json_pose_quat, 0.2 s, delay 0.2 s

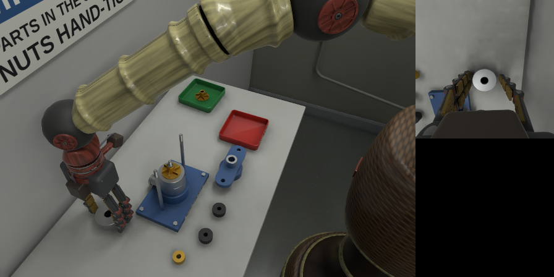R 624 516 27, 0 0 -100, 98 18 0, 74. Camera 229 692 670, 39 -56 -73, -82 -57 0
{"arm": {"position": [0.624, 0.516, 0.027], "rotation": [0.000, -0.642, -0.767, -0.003], "gripper": 0.074}}

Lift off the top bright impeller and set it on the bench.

{"arm": {"position": [0.623, 0.516, 0.046]}}
